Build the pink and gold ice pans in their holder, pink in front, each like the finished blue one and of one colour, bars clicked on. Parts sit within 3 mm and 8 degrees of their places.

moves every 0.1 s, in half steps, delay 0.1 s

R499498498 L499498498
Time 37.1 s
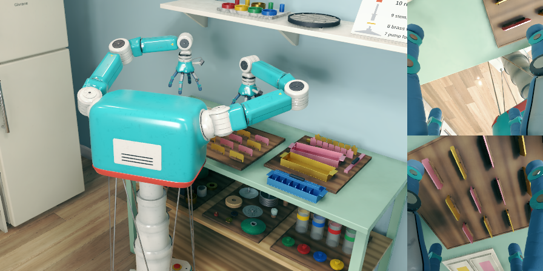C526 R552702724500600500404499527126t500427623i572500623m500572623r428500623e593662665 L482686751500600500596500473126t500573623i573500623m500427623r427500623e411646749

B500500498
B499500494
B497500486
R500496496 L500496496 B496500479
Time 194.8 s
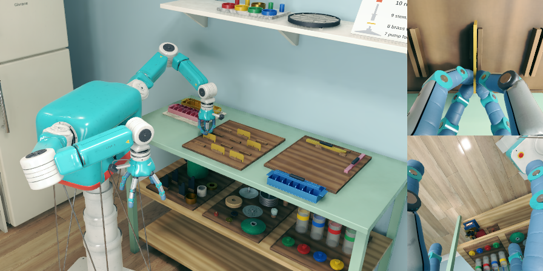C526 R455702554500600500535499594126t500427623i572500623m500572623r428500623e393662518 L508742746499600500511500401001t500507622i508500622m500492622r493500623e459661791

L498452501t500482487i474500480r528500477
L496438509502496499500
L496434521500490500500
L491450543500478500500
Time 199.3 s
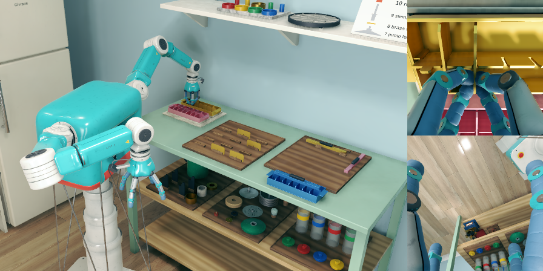C526 R455702554500600500535499594126t500427623i572500623m500572623r428500623e393662518 L489742837500600500599500511001t500507622i507500621m500493622r493500622e445652793

Lt500495497i493500496m500508495r509500495
Lt500501500i501500500m500499500r499500500
L500494500t500502500i502500500m500498500r498500500
L500480500t500503500i503500500m500497500r497500500
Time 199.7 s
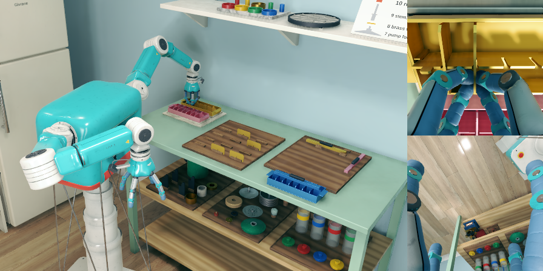C526 R455702554500600501535499594126t500427623i572500623m500572623r428500623e393662518 L489742837500600500599500511004t500508622i509500622m500491623r492500623e445652793

L500466500499498498500t500504500i504500500m500496500r496500500
L505456492500496500500t500505500i506500500m500495500r493500500
L513454483500490500500t500505501i505500501m500495501e484486496
L530468461498480501500i503500501r496500500
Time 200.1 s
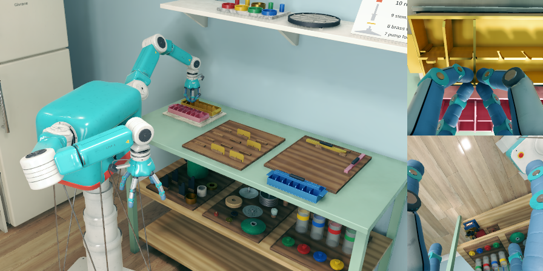C526 R455702554500600500535499594126t500427623i572500623m500572623r428500623e393662518 L490735836500600500599500513013t500513622i514500622m500487623r487500623e442648792

L546484440498470501500
L552494432500466500500
L554496431500464500500
L554498431500464500500
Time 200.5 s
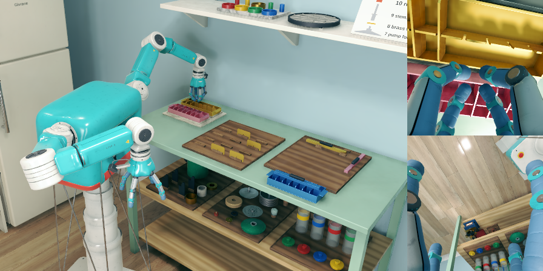C526 R455702554500600500535499594126t500427623i572500623m500572623r428500623e393662518 L500732823500600500594500535018t500516623i516500623m500484623r484500623e444647790

L553500433500464500500
L553498433500464500500
L554498431499464498500
L554498431499462498500
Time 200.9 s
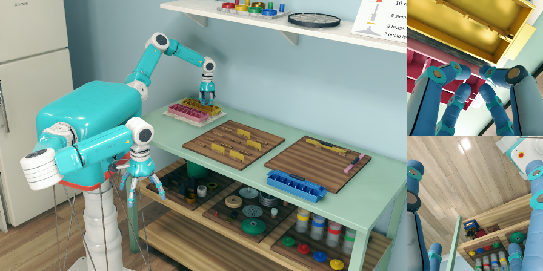C526 R455702554500600500535499594126t500427623i572500623m500572623r428500623e393662518 L512731808500600500581500559018t500516623i516500623m500484623r484500623e449650790

L552498432500462500500
L552500432500464500500
L554500431500464500500
L554498431500464500500
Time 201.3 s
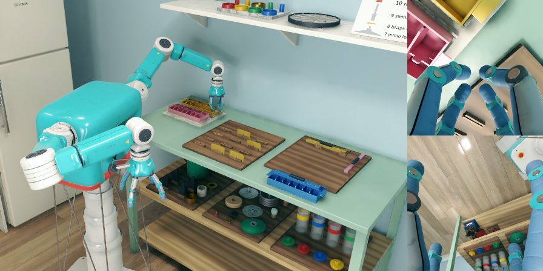C526 R455702554500600500535499594126t500427623i572500623m500572623r428500623e393662518 L523732795500600500565500576018t500516623i516500623m500484623r484500623e454655791

L553496433500464500500
L553498433500464500500
L554498431500464500500e553548483
L554498431500464500500
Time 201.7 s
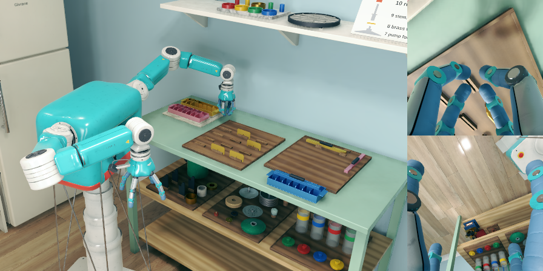C526 R455702554500600500535499594126t500427623i572500623m500572623r428500623e393662518 L535732780500600500542500591018t500516623i516500623m500484623r484500623e464667790

L552498432500464500500
L552500432500464500500
L552498432500464500500
L552504432500464500500
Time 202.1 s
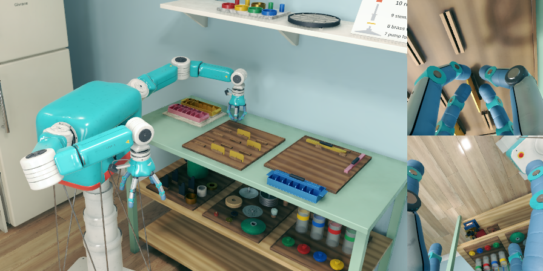C526 R455702554500600500535499594126t500427623i572500623m500572623r428500623e393662518 L547732765500600500515500599018t500516623i516500623m500484623r484500623e477676784

L548512436502468499500
L533524454501476497500
L518530475499486498500
L507522491
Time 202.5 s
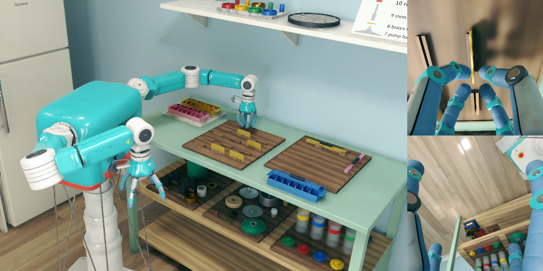C526 R455703554500600501535499594126t500427623i572500623m500572623r428500623e393662518 L557735752500600500492500600018t500516623i516500623m500484623r484500623e488683773

hold
hold
hold
L499502498500500500500
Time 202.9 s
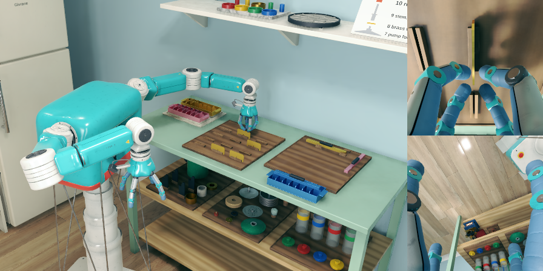C526 R455702554500600501535499594126t500427623i572500623m500572623r428500623e393662518 L558738750500600500489500599018t500516623i516500623m500484623r484500623e489684772

L499506494500498500500
L498512497
L497516499
L498514501
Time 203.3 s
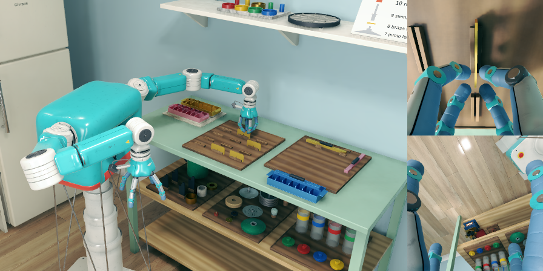C526 R455703554500600501535499594126t500427623i572500623m500572623r428500623e393662518 L558740750500600500489500599018t500516623i516500623m500484623r484500623e489685772

L498506501
L498500501
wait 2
Lt500495500i496500500m500506500r504500500
hold
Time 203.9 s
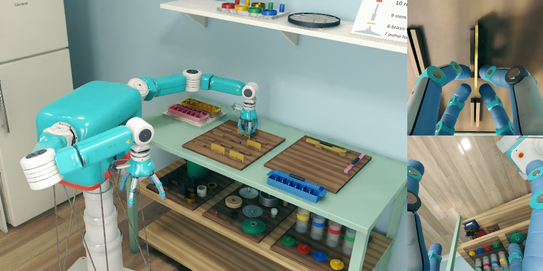C526 R455702554500600501535499594126t500427623i572500623m500572623r428500623e393662518 L558742750500600500489500599018t500516623i516500623m500484623r484500623e489686772

Lt500495500i495500500r505500500
Lt500495500i495500500m500506499r505500500
Lt500495500i495500500m500506500r505500500
Lt500498500i495500500m500504500r505500500
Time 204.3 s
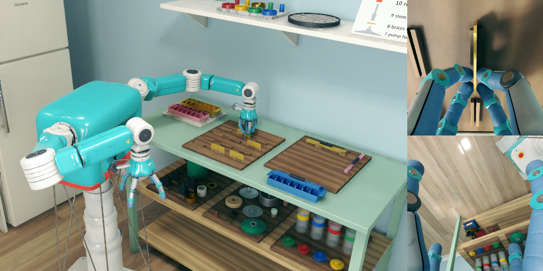C526 R455702554500600501535499594126t500427623i572500623m500572623r428500623e393662518 L558742750500600500489500599007t500510624i511500623m500490624r489500623e489686772

Lt500500499i499500500m500501499
Lt500490494i488500493m500514491r512500493
Lt500482488i477500483m500525482r522500483
Lt500477484i470500475m500531474r529500475
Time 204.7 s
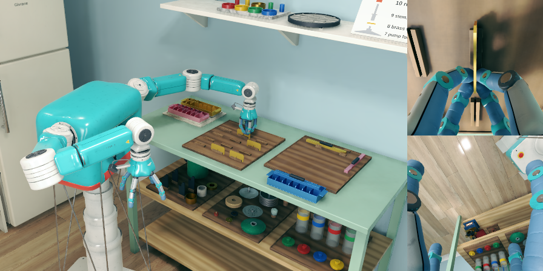C526 R455703554500600501535499594126t500427623i572500623m500572623r428500623e393662518 L558742750500600500489500599003t500508623i508500623m500492623r492500623e489686772

Li472500477m500530476r528500477
L500494500i473500478r527500478
L500480500t500480486
L498460501
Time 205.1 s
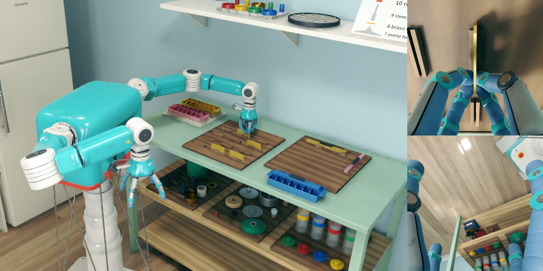C526 R455702554500600500535499594126t500427623i572500623m500572623r428500623e393662518 L558742750500600500489500599000t500507622i507500622m500493623r493500622e489686772

L494444506500502500500
L489434513500508500500
L477442528500516500500
L461462549500526500500
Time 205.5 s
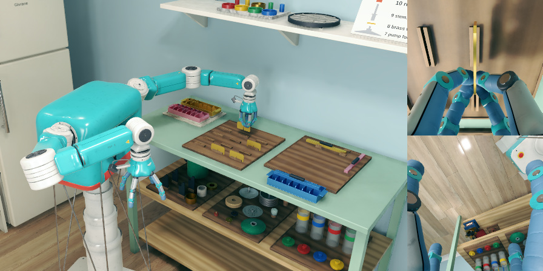C526 R455703554500600501535499594126t500427623i572500623m500572623r428500623e393662518 L557732751500600500491500600000t500507622i507500622m500493623r493500622e488681773

L452482564500532500500
L449492567500534500500
L450496565498536501500
L450496565498536501500
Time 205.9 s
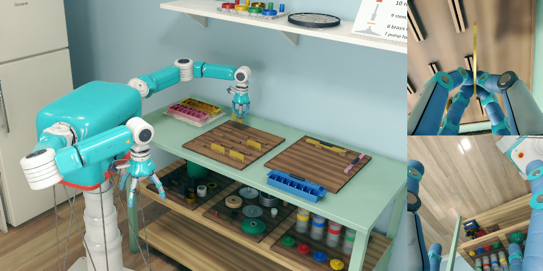C526 R455702554500600501535499594126t500427623i572500623m500572623r428500623e393662518 L547727765500600500517500599000t500507622i507500622m500493623r493500622e475674785

L450498565500536500500
L448498566500536500500
L449498567500534500500
L451496566500534500500
